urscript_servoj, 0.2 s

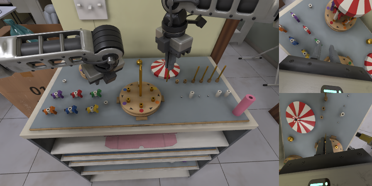R joints 101 25 -100 82 -84 88 116, 512 -119 136, 5 -8 -100, -87 -50 0, 4. L joints 83 27 -88 106 -125 104 113, 483 123 104, 41 31 -85, 60 -80 0, 26. Torso joints 440. Base. Head -2 48. Camera 119 -2 431, 67 -2 -74, -3 -100 0
servoj([1.7590, 0.4341, -1.7519, 1.4311, -1.4735, 1.5346, 2.0251]) # right
rq_move(245) # right
servoj([1.4491, 0.4629, -1.5342, 1.8495, -2.1814, 1.8163, 1.9671]) # left
rq_move(194) # left
set_torso([0.440])
set_base([0.000, 0.000, 0.0000])
set_head([-0.0270, 0.8382])

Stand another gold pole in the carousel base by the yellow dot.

servoj([1.7420, 0.3655, -1.7308, 1.4736, -1.4840, 1.5246, 1.9296]) # right
rq_move(255) # right
servoj([1.5777, 0.4187, -1.6772, 1.6929, -1.9529, 1.8529, 2.3424]) # left
set_torso([0.444])
set_base([0.000, 0.000, 0.0002])
set_head([-0.0293, 0.8376])
